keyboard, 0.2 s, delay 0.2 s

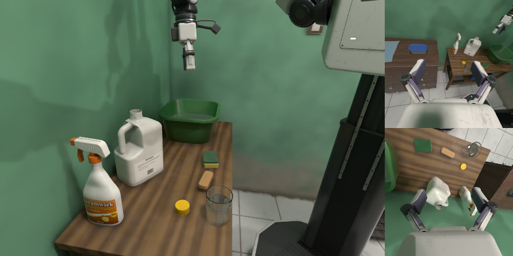R -9 101 698, 8 99 -14, 11 -15 -98, 96. L 302 -7 98, -89 28 37, 34 -14 93, 96. Camera 517, 1 40 92, 100 -2 0

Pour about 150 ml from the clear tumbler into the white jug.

R> d12 f41 s22 k3 e11 l5
